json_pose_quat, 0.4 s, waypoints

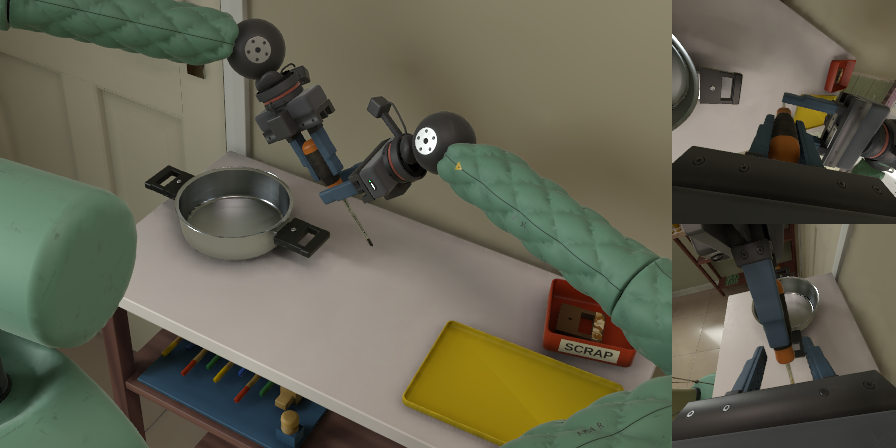R 755 73 175, -4 77 -64, 100 5 0, 50. L 754 95 199, 2 -60 -80, 4 -80 60, 28. Base. Camera -202 -455 972, 68 38 -62, 51 -86 4
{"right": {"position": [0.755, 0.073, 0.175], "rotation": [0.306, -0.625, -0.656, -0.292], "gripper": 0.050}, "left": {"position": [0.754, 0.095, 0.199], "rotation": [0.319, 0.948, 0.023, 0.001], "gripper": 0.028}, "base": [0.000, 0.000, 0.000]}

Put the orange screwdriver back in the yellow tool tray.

{"right": {"position": [0.755, 0.073, 0.174], "gripper": 0.000}, "left": {"gripper": 0.000}}
